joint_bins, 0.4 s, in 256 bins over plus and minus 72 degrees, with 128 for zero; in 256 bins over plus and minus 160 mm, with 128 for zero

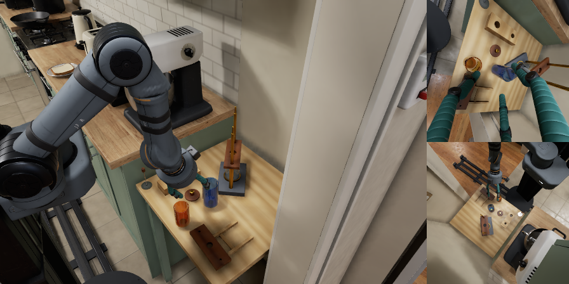R joints 93 -87 43 136 -43 -34 69, 416 -79 199, 36 35 -86, 16 89 43, 86. Torso joints 881. Base. Camera 184 -699 890, 35 70 -62, 89 -46 -1

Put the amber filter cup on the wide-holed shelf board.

130 141 147 128 125 109 144 172 128 128 128 128
